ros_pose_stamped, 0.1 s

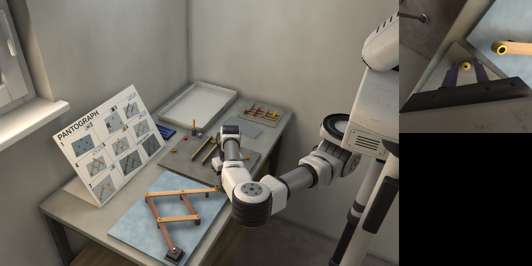R 582 25 27, 0 0 -100, 61 79 0, 36. Camera 227 890 928, 39 -71 -59, -87 -48 1
pose: {position: {x: 0.5820, y: 0.0255, z: 0.0274}, orientation: {x: 0.322, y: 0.947, z: 0.000, w: 0.000}}
gripper: {position: 0.0360}

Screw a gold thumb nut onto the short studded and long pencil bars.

pose: {position: {x: 0.5818, y: 0.0258, z: 0.0279}, orientation: {x: 0.322, y: 0.947, z: 0.000, w: 0.000}}
gripper: {position: 0.0305}
